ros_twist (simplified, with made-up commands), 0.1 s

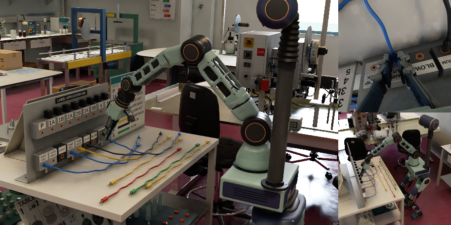R 702 -17 81, 48 -2 -88, 2 100 -1, 13. Base. Camera -333 1477 678, 42 -87 -26, -89 -44 3

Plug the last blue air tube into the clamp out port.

twist: {linear: {x: 0.003, y: 0.000, z: 0.001}, angular: {x: 0.00, y: 0.00, z: 0.00}}
gripper: {position: 0.025}
cmd_vel: {linear: {x: 0.000, y: 0.000}, angular: {z: 0.00}}
